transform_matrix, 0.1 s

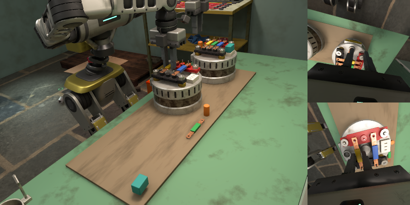R 410 -35 995, 0 0 -100, 100 1 0, 20. L 360 246 1031, 0 0 -100, -2 100 0, 29. Base. Camera 890 -689 1338, -56 64 -52, 79 61 -10
right matrix: -0.009 1.000 0.001 0.410 1.000 0.009 0.001 -0.035 0.001 0.001 -1.000 0.995; gripper: 0.020
left matrix: -1.000 -0.019 0.001 0.360 -0.019 1.000 0.005 0.246 -0.001 0.005 -1.000 1.031; gripper: 0.029
base: 0.000 0.000 0.000

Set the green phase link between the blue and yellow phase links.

right matrix: -0.009 1.000 0.001 0.410 1.000 0.009 0.001 -0.035 0.001 0.001 -1.000 1.005
